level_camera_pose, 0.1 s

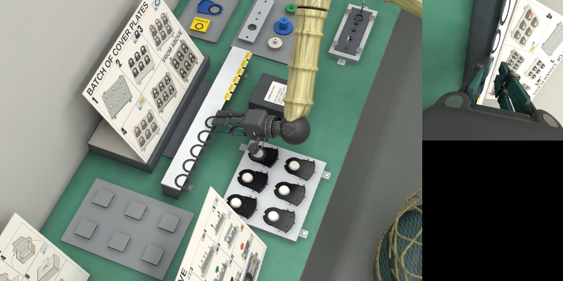R -32 1625 1108, -87 34 36, -31 -94 14, 20. Base. Camera 1716, -3 84 54, 100 4 0
R492906527413534536469406514020 B500500500

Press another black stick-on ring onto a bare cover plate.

R492906527413534537469406514020
